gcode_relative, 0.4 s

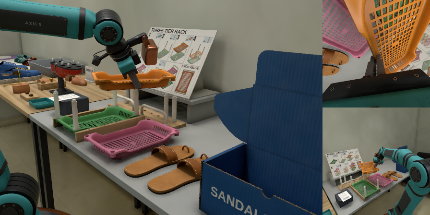R 477 -11 977, 50 23 -84, 17 92 36, 4. Base. Camera 91 -925 1195, 44 85 -29, 89 -46 1

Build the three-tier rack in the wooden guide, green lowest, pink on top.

G91 G1 X-44.9 Y63.5 Z-3.3 A-0.1 B-0.3 C14.8 S0.1
